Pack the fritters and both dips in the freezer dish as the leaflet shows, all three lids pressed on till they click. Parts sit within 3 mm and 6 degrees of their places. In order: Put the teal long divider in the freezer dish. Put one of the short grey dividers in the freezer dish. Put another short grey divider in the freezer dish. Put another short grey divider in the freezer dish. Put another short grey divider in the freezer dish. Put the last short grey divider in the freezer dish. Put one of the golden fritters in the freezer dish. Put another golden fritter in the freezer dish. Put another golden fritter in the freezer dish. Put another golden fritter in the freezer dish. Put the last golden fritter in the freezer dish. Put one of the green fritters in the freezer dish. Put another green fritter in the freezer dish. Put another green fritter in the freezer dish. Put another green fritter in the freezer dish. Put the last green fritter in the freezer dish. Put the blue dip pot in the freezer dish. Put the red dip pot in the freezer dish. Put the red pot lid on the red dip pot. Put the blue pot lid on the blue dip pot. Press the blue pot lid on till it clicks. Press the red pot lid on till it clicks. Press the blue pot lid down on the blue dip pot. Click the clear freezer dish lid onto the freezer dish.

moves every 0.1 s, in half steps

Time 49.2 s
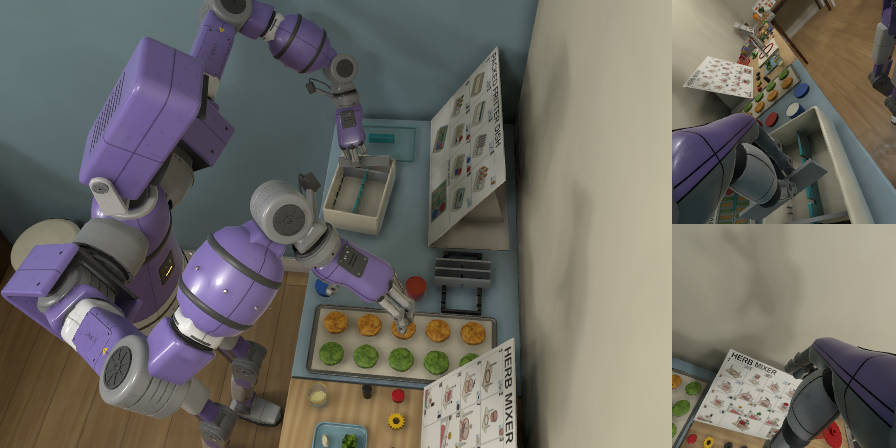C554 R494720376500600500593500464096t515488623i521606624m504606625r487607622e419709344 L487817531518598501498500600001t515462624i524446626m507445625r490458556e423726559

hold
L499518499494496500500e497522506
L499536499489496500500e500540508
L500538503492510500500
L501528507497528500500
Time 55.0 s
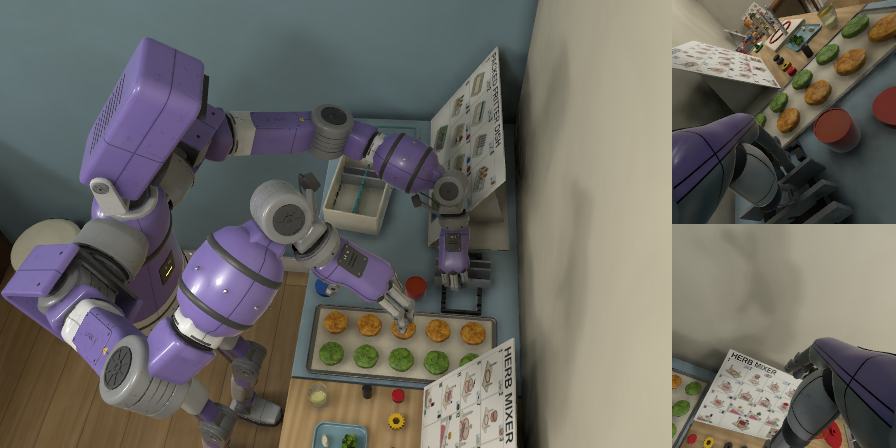C554 R494720376500600500593500464096t515488623i521606624m504606625r487607622e419709344 L540837454517598497514501599009t515466625i524442626m506441626r490460566e475771510

Lt500494500i500507500
Lt500494499i500507499m500506499
Lt500497499i499503499m500502499
Lt501492497i499504498m500502498r500500499
Lt501488496i498505498m499504498r500500497
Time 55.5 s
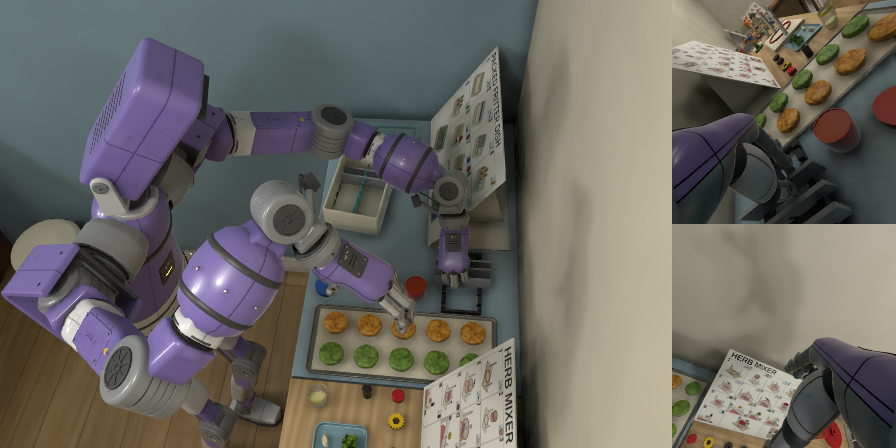C554 R494720376500600500593500464096t515488623i521606624m504606625r487607622e419709344 L540837454517598497514501599001t515462625i524446626m507445625r490460565e475771510

hold
Li498506498r500500497
Lr500500497
L500496500
L500480500r500500497
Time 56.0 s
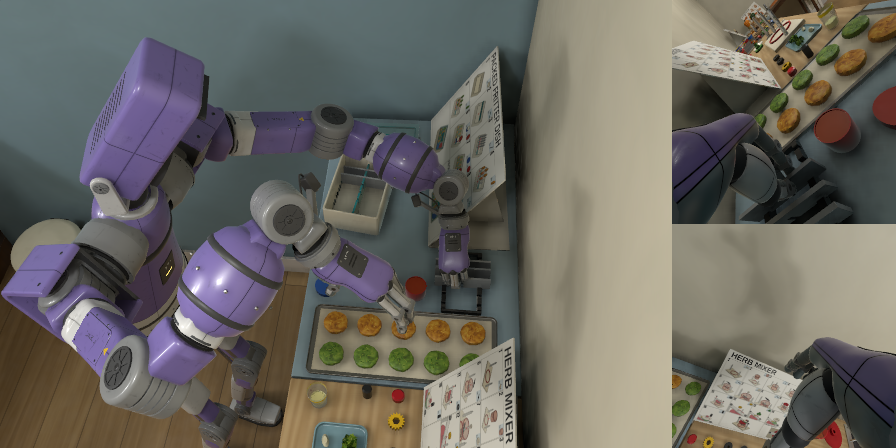C554 R494720376500600500593500464096t515488623i521606624m504606625r487607622e419709344 L540836454517598497514501599001t514461624i523446626m506445625r490460560e475771510

L499458501
L491434511r500499497
L481418526
L460420554
L440438577r500499499
